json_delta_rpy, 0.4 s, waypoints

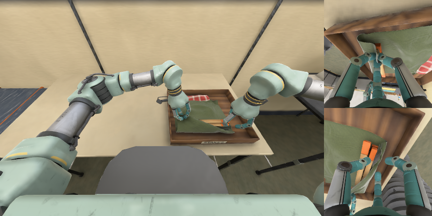R 374 -328 100, 0 0 -100, -98 18 0, 40, tips 0 -28 147, 24 14 147, -25 14 146. L 429 -107 77, -16 -31 -94, 91 32 -27, 3, tips 0 5 148, 9 -8 148, -9 -8 149. Base. Head 0 50. Camera 103 -3 533, 64 0 -77, 0 -100 0

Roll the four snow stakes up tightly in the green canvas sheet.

{"right": {"position": {"x": 0.0, "y": -0.8, "z": -12.2}, "rotation": {"roll": 0.1, "pitch": 0.1, "yaw": 0.1}, "grip": 0.17, "thumb": {"thumb_x": 0.0, "thumb_y": 7.9, "thumb_z": -3.0}, "index": {"index_x": -9.4, "index_y": -5.3, "index_z": -3.9}, "middle": {"middle_x": 8.7, "middle_y": -4.4, "middle_z": -2.9}}, "left": {"position": {"x": 0.3, "y": 0.1, "z": 0.0}, "grip": 0.00, "thumb": {"thumb_x": 0.0, "thumb_y": -10.3, "thumb_z": -5.0}, "index": {"index_x": -8.3, "index_y": 7.6, "index_z": -5.1}, "middle": {"middle_x": 10.3, "middle_y": 9.5, "middle_z": -6.9}}, "base": {"forward": 0.0, "left": 0.1, "turn_left": 0.0}}
